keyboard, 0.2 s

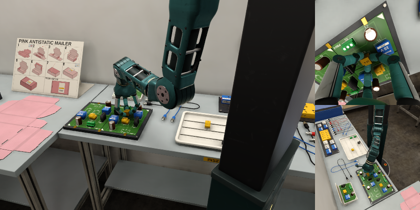R -135 498 833, 3 100 3, 28 2 -96, 18, tips 0 -19 151, 12 7 148, -17 10 151. Base. Camera 534, 0 49 87, 100 1 0

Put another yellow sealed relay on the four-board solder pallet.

> r5 x15 index 0 1 -1
